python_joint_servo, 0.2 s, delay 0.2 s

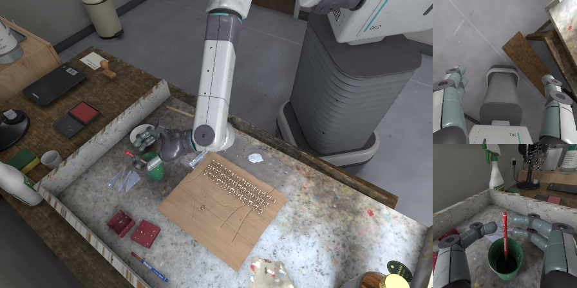R joints -15 127 -16 81 -125 70 37, 458 -873 859, -15 -95 -27, -99 16 0, 22, tips 0 -20 130, 12 19 131, -12 19 131. L joints 119 15 -71 77 -85 113 -25, 565 -8 1027, 0 0 -100, 0 -100 0, 126, tips 0 75 145, 12 -74 147, -12 -74 147. Torso joints 109. Camera 891 -674 1428, -59 3 -80, 14 99 -7
right.servo_j([-0.264, 2.208, -0.279, 1.411, -2.174, 1.225, 0.640])
right.gripper.move(0.022)
right.move_thumb(0.000, -0.020, 0.130)
right.move_index(0.012, 0.019, 0.131)
right.move_middle(-0.012, 0.019, 0.131)
left.servo_j([2.069, 0.262, -1.235, 1.347, -1.486, 1.977, -0.440])
left.gripper.move(0.126)
left.move_thumb(0.000, 0.075, 0.145)
left.move_index(0.012, -0.074, 0.147)
left.move_middle(-0.012, -0.074, 0.147)
torso.move(0.109)

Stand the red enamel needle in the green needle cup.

right.servo_j([-0.225, 2.246, -0.281, 1.485, -2.153, 1.274, 0.656])
right.gripper.move(0.043)
right.move_thumb(0.000, -0.032, 0.130)
right.move_index(0.012, 0.032, 0.131)
right.move_middle(-0.012, 0.031, 0.132)
left.servo_j([2.069, 0.263, -1.235, 1.348, -1.486, 1.977, -0.440])
